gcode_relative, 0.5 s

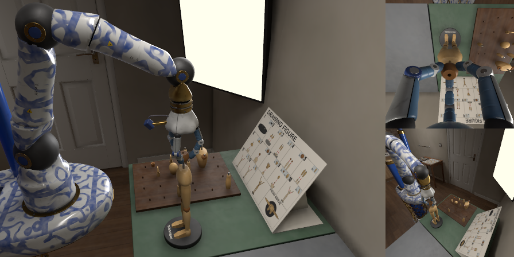R 454 -40 323, 0 0 -100, 49 87 0, 27, tips 0 -21 146, 19 10 146, -19 10 146. Base. Camera 334 -773 828, 18 85 -49, 98 -21 -2

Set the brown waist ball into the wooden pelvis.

G91 G1 X-0.2 Y0.0 Z-11.9 A0.0 B0.0 C0.0 S11.9
